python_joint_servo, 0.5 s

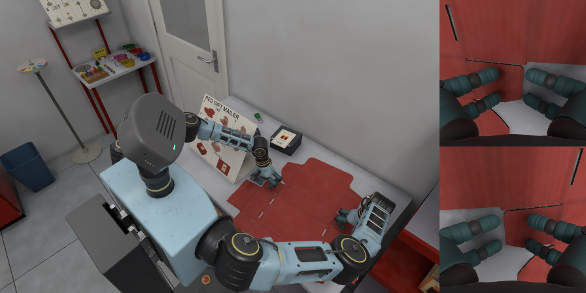R joints 63 40 -78 47 -89 72 88, 559 -338 -4, -2 21 -98, -9 97 21, 29, tips 19 -22 108, 19 23 109, -19 23 109, -19 -21 108. L joints 75 15 -105 65 -89 57 145, 524 24 -4, 2 -21 -98, -9 97 -21, 28, tips 19 22 108, 19 -23 109, -19 -23 109, -19 22 108. Torso joints 738. Base. Camera -94 -413 991, 46 55 -70, 71 -70 -8
right.servo_j([1.097, 0.701, -1.353, 0.827, -1.548, 1.260, 1.532])
right.gripper.move(0.029)
right.move_thumb(0.019, -0.022, 0.108)
right.move_index(0.019, 0.023, 0.109)
right.move_middle(-0.019, 0.023, 0.109)
right.move_ring(-0.019, -0.021, 0.108)
left.servo_j([1.310, 0.254, -1.825, 1.134, -1.546, 0.998, 2.538])
left.gripper.move(0.028)
left.move_thumb(0.019, 0.022, 0.108)
left.move_index(0.019, -0.023, 0.109)
left.move_middle(-0.019, -0.023, 0.109)
left.move_ring(-0.019, 0.022, 0.108)
torso.move(0.738)
base.move(0.000, 0.000, 0.000)

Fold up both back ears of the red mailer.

right.servo_j([1.089, 0.680, -1.349, 0.786, -1.537, 1.255, 1.506])
right.gripper.move(0.034)
right.move_thumb(0.019, -0.028, 0.113)
right.move_ring(-0.019, -0.028, 0.113)
left.servo_j([0.978, 0.241, -1.279, 1.114, -2.003, 1.256, 2.467])
left.gripper.move(0.034)
left.move_thumb(0.019, 0.028, 0.113)
left.move_ring(-0.019, 0.027, 0.113)
torso.move(0.737)
